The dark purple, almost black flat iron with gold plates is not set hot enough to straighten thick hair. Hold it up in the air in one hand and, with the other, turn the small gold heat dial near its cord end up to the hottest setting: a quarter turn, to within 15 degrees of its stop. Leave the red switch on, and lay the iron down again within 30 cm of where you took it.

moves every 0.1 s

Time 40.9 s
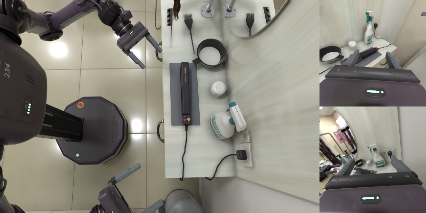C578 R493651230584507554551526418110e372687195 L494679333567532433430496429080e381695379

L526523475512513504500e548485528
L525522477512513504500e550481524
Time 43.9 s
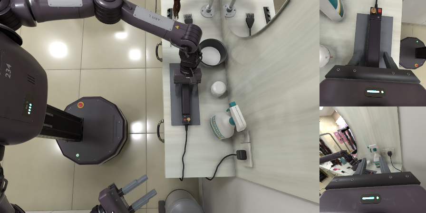C578 R493651230584507554551526418030e372687195 L527726314501586450400500498065e456644366

Le500502493
L498501501
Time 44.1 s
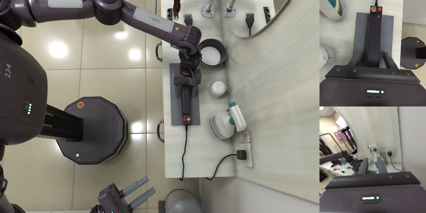C578 R493651230584506554551526418026e372687195 L528727314501586450400500498065e456644366

hold
hold
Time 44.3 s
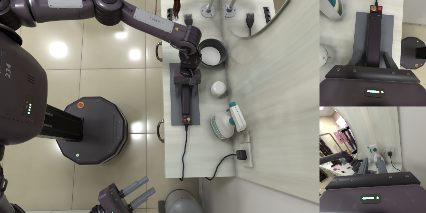C578 R493651230584506554551525418026e372687195 L527727314501586450400500498065e456644365

hold
hold
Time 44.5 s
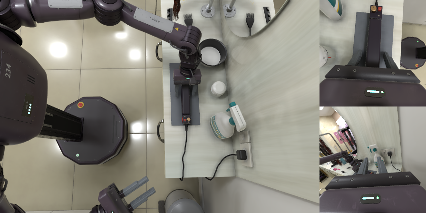C578 R493651230584506554551525418026e372687195 L527727314501586450400500498065e456644365

R498498501 L497498501
R497497502 L496497501
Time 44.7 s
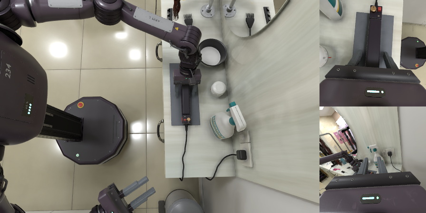C578 R493651230584506554551525418026e372687195 L527727314501586450400500498065e456644366

hold
hold
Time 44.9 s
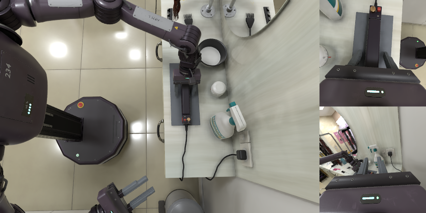C578 R492650230584506554551525418026e372687195 L527727315501586450400500498065e456644367

hold
L498501500500500500460
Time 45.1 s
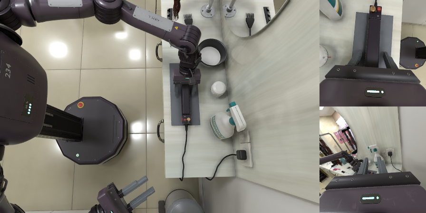C578 R492650230584506554551525418026e372687195 L527727315501586450400500498065e456644366

L498502500500500500460
L497501500500500500460
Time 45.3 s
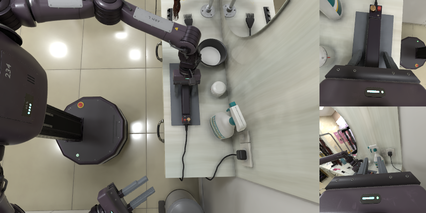C578 R492650230584506554551525418026e372687195 L527727314501586450400500498065e456645366

hold
L498499501
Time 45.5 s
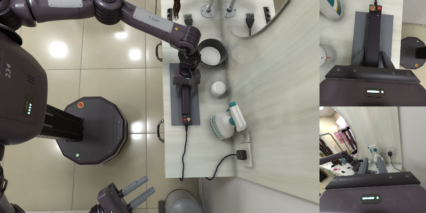C578 R492650230584506554551525418026e372687195 L527727314501586450400500498045e456645366

L498499501500500500460
L498499501500500500462
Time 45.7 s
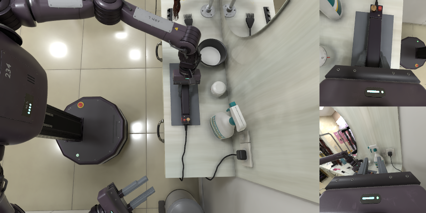C578 R492650230584506554551525418026e372687195 L527728314501586450400500498034e456645366

R499500501499500500500 L498497501
R500503501495500501500 L498489500500500499500
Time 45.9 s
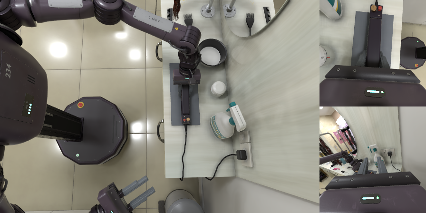C578 R493651230584508554551524418026e372687195 L527727314501587450400500498034e456645366

R501506502491501501500 L498479498500500498500
R501508502488501501500 L498469494501500496500
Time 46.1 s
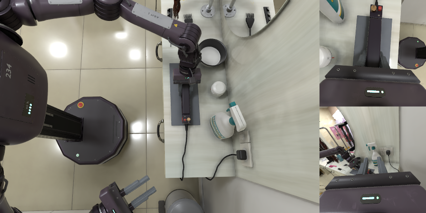C578 R493653231584513553550518415026e372686193 L527722314503587451400502498034e456643369

R502510503486501501500 L497463489501501494500
R503512502484501501500 L496461481501502490500
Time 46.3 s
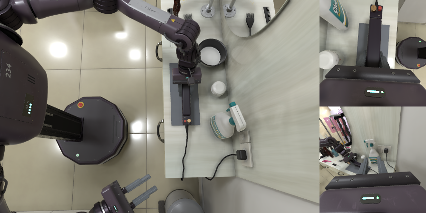C578 R494655231584519550549509414026e373684190 L527714311508587452400508499034e455641374

R503512502484501502500 L496462473502503487500
R503512502484501502500 L497466468502503485500
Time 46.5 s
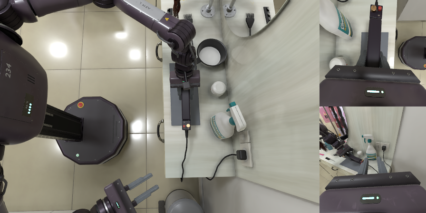C578 R495658231584527547549499413026e375681187 L526706304516587454402519502034e454639377

R504513501484501501500 L497471466502503484500
R505514502484501501500 L496476466502504483500
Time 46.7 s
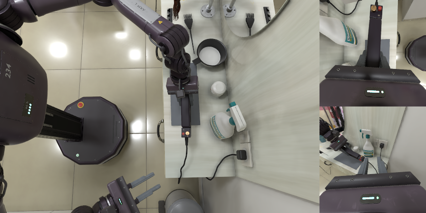C578 R496661231584531544548491413026e377679183 L526702298523586455404528503034e453638378

R506513502484501501500 L496478466503504483500
R507514503484501502500 L496481467503503483500
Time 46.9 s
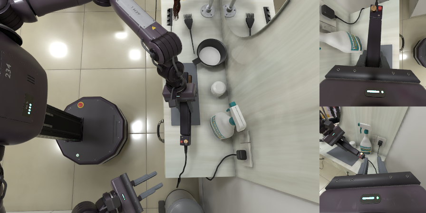C578 R498664232584537539548481414026e379676180 L525697290533584456409540507034e454637378

R508515503484501502500 L496482466502503483500
R509516502484501501500 L496484466502503484500
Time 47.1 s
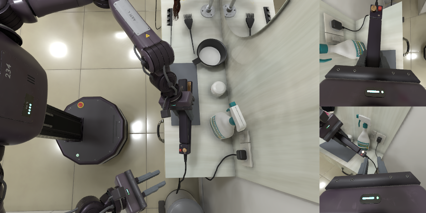C578 R500667232584543533548471417026e383673177 L525694283543580457415551510034e455637376

R511517502485501501500 L496485466503503484500
R513518502486501501500e522494496 L496486468503503484500
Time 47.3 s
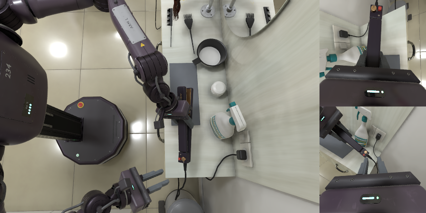C578 R503671232584547527547462421026e387670175 L524691275551575459422561514034e456636372

R514518502488501501500 L496488471502503485500
R514516503492501501500 L496490476501503487500
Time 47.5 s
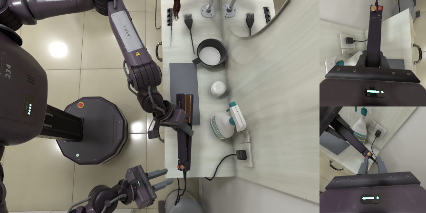C578 R507676232583551522547455424026e391670175 L524688268559570459430569517034e457636368

R513512504496500500500 L496492481501502490500
R507507503 L498494490500501494500
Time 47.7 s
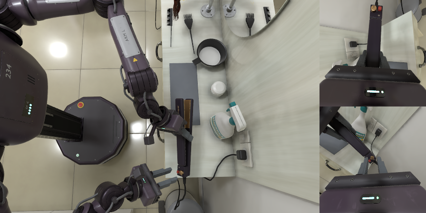C578 R511679233583552520547452426026e394670176 L523687262564565459437575519034e458636366

L498497498
hold
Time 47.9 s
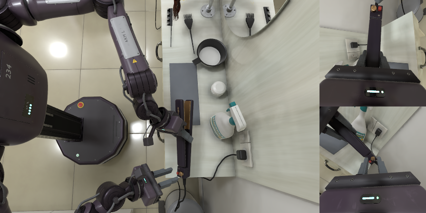C578 R511680233583551520547452426026e394671176 L523687262565564459437575519034e458635365

hold
hold
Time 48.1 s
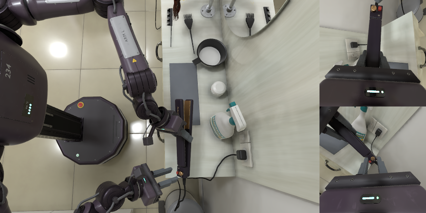C578 R511680233583551520547452426026e394671176 L523687262564564458437575519034e458636366

hold
L499498500
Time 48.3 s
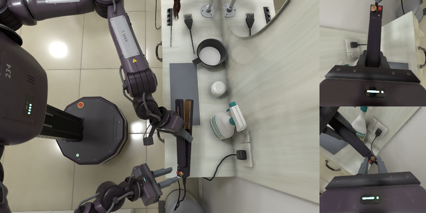C578 R511680233583551520547452426026e394671176 L523687262564564458437575519034e458636366

L500498501
hold
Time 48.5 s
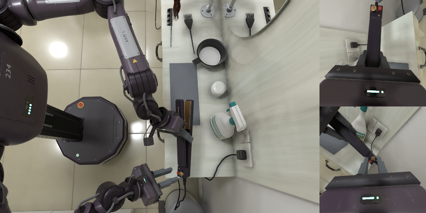C578 R511680233583551520547452426026e394671176 L523687262564564458437575519034e458636365

hold
hold
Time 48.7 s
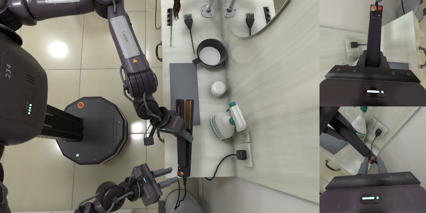C578 R511680233583551520547452426026e394671176 L523687262564564458437575519034e458636365

hold
hold
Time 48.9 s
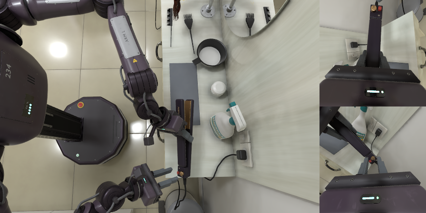C578 R511680233583551520547452426026e394671176 L523687262564564458437575519034e458636366

hold
hold
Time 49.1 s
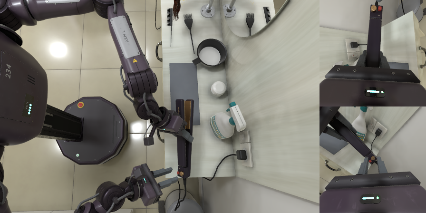C578 R511680233583551520547452426026e394671176 L523687262564564458437575519034e458636366

hold
hold
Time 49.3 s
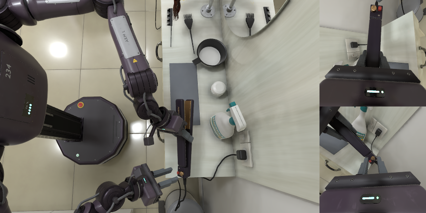C578 R511680233583551520547452426026e394671176 L523687262564564458437575519034e458636365

hold
hold
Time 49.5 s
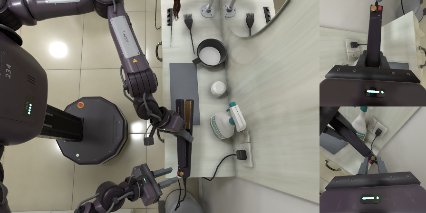C578 R511680233583551520547452426026e394671176 L523687262564564458437575519034e458636365

hold
hold
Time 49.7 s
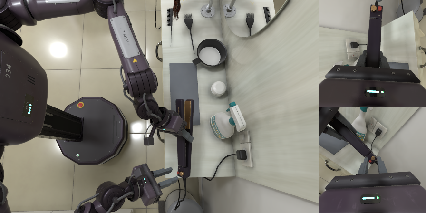C578 R511680233583551520547452426026e394671176 L523687262564564458437575519034e458636365

hold
hold
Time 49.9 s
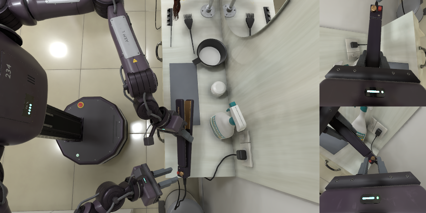C578 R511680233583551520547452426026e394671176 L523687262564564458437575519034e458636365

hold
hold
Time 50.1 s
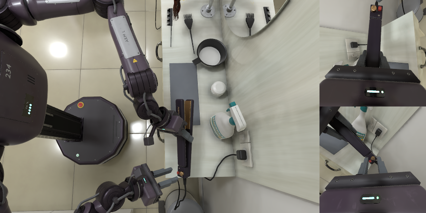C578 R511680233583551520547452426026e394671176 L523687262564564458437575519034e458636365

hold
hold
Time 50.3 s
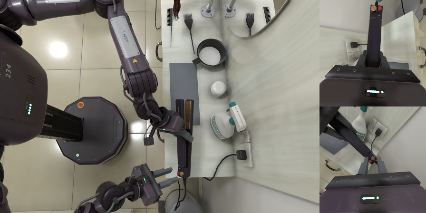C578 R511680233583551520547452426026e394671176 L523687262564564458437575519034e458636365

hold
hold
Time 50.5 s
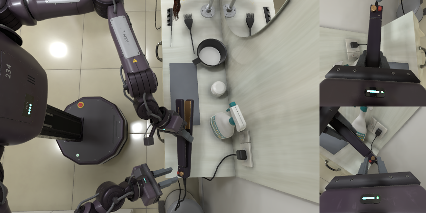C578 R511680233583551520547452426026e394671176 L523687262564564458437575519034e458636365

hold
R506504502
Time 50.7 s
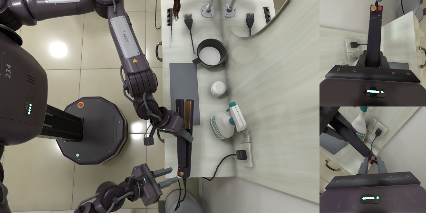C578 R511680233583551520547452426026e394671176 L523687262564564458437575519034e458636365

R513510503499500500500
R514511503
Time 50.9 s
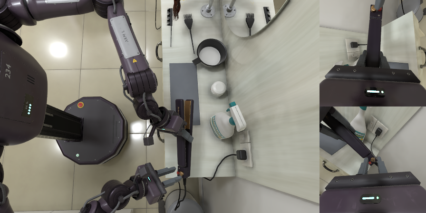C578 R515683234583552520547452426026e396672177 L523687262564564459437575519034e458636365

R511509503
R507506502
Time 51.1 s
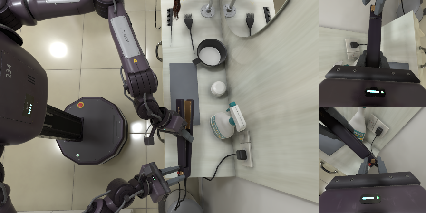C578 R517685234583552520547452426026e398673178 L524687262564564458437575519034e458636365

R504503502
R502501502
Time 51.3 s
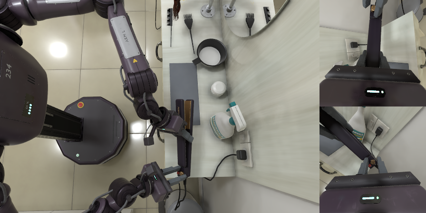C578 R518686234583552520547452426026e399674179 L523687262564564458437575519034e458636365

hold
hold
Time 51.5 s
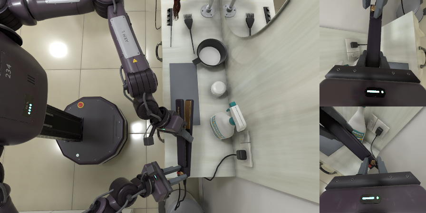C578 R518686234583552520547452426026e399674179 L523687262564564458437575519034e458636366

hold
R498499500500500500486
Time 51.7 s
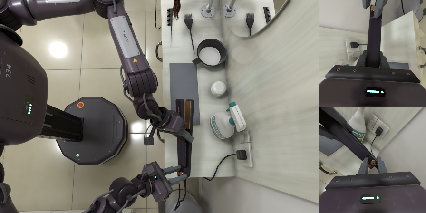C578 R518686234583552520547452426026e399674179 L523687262564564458437575519034e458636366

hold
R498499501
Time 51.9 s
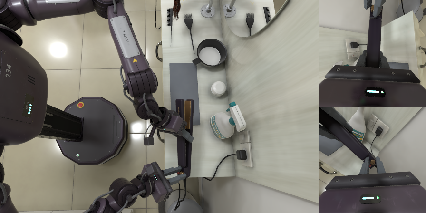C578 R518686234583552520547452426019e399674179 L523687262564564458437575519034e458636366

hold
hold
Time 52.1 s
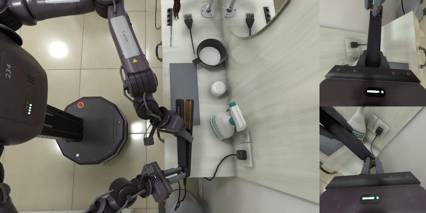C578 R518686234583552520547452426014e399674179 L523687262564564458437575519034e458636366

hold
R499499501503503500500
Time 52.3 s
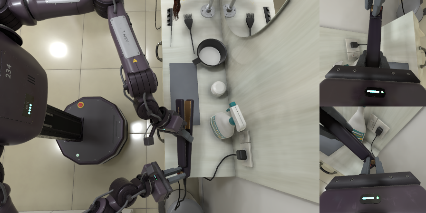C578 R518686234583552520547452426014e399674179 L523687262564564458437575519034e458636366

R499498500509508501500
R499498500513511501500e498514512
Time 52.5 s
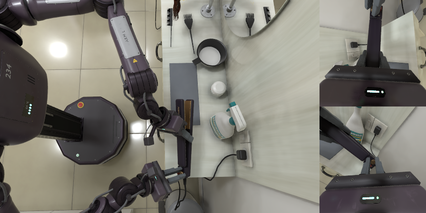C578 R518686234584551518542460419014e398675180 L523687262564564458437575519034e458636366

R499498500514512501500
R499498500515512501500
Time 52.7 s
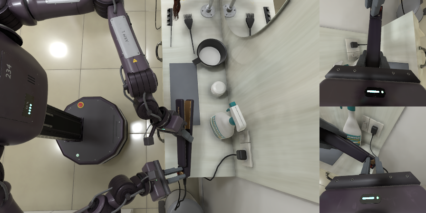C578 R518686234585550516534470411014e397678183 L523687262564564458437575519034e458636366

R499498500515512501500
R499499499514512502500
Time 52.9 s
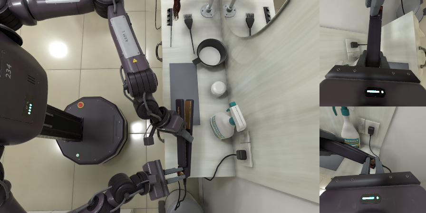C578 R519685234586549513526481405014e396681185 L523687262564564458437575519034e458636366

R499499499514512502500
R499499499514512501500e499513516
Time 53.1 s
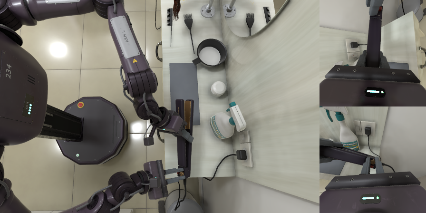C578 R519685233586549511517492402014e396683188 L523687262564564458437575519034e458636365

R499499500515512501500
R499499500515512502500
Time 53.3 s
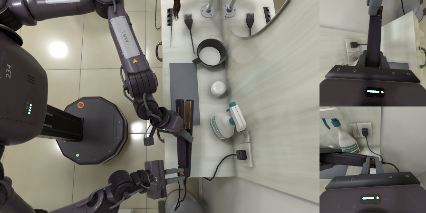C578 R519686233587549509508504400014e395686191 L523687262564564459437575519034e458636365

R499498500514512502500
R499499499514512501500
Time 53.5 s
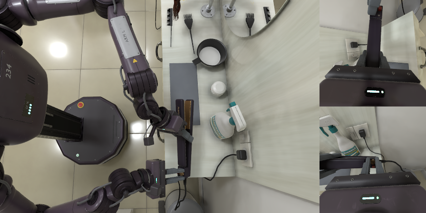C578 R519686233587550507501512401014e395689195 L523687262564564459437575519034e458636365

R499499499514512501500
R498499499514512501500e501510518
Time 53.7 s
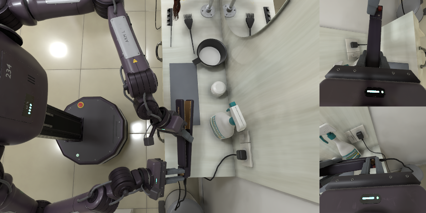C578 R519686232587550504490525404014e394690198 L523687262564564458437575519034e458636365

R498499499514512501500
R498499500514512502500
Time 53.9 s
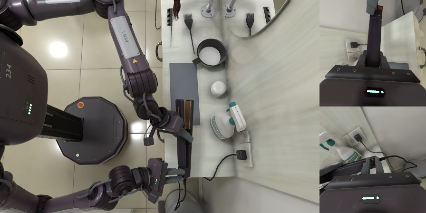C578 R519686232587550502483533407014e394693202 L523687262564564458437575519034e458636365

R499499499514512502500
R499500499514512501500
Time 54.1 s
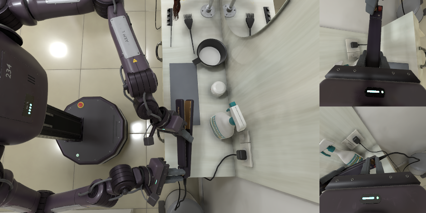C578 R519686232586552499472545415014e394695205 L523687262564564458437575519034e458636365

R498500499514512501500
R498500499513511502500
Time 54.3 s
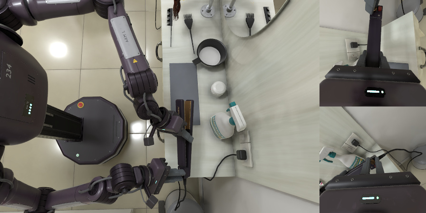C578 R518686232585552498466552422014e394696208 L523687262564564458437575519034e458636365

R498499500511509501500
R499499500507506501500
